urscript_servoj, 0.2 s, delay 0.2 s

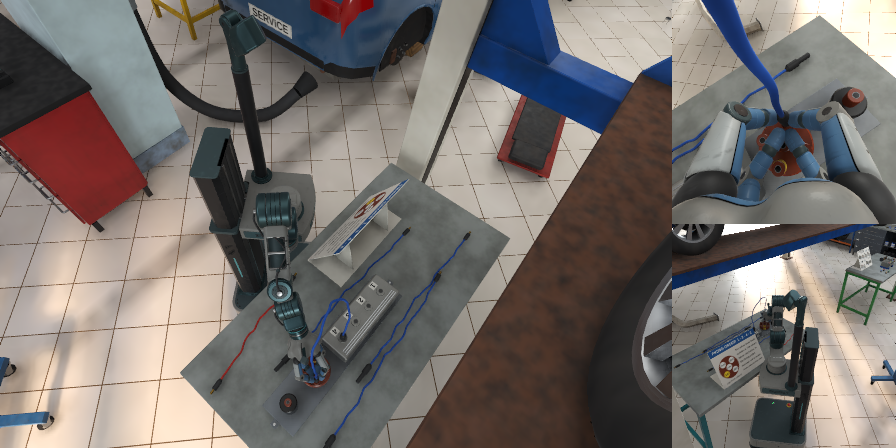R joints 82 -2 15 127 -14 -2 131, 240 -614 118, 35 -57 -74, -78 27 -57, 15, tips 0 -23 156, 20 0 154, 0 12 151, -9 0 150. Torso joints 585. Base. Camera 264 -809 1363, 1 52 -86, 100 6 4
servoj([1.4397, -0.0326, 0.2631, 2.2097, -0.2516, -0.0269, 2.2910])
rq_move(231)
set_thumb([0.000, -0.023, 0.156])
set_index([0.020, 0.000, 0.154])
set_middle([0.000, 0.012, 0.151])
set_ring([-0.009, 0.000, 0.150])
set_torso([0.585])
set_base([0.000, 0.000, 0.0000])

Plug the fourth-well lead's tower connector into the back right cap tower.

servoj([1.4378, -0.0304, 0.2826, 2.2147, -0.2515, -0.0503, 2.2849])
rq_move(255)
set_thumb([-0.001, -0.013, 0.151])
set_index([0.007, -0.004, 0.148])
set_middle([0.000, 0.008, 0.149])
set_ring([-0.006, 0.000, 0.148])
set_base([0.000, 0.000, -0.0001])
